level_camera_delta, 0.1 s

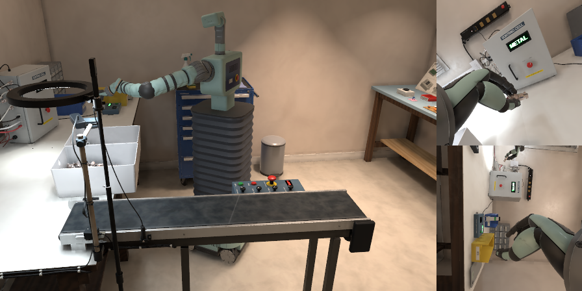R -342 608 2642, -64 61 47, -75 -35 -57, 19, tips 13 17 105, 13 61 105, 5 37 62. L -742 629 2122, -45 87 21, 88 39 26, 10, tips 14 -26 105, 20 -48 105, 6 -49 105. Base. Camera 1754, 0 39 92, 100 -1 0

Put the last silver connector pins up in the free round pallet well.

R500500500500500500500t500500500i500500500m500500500 L517528501478511485490t502482493i499505498m499510495 B500500500
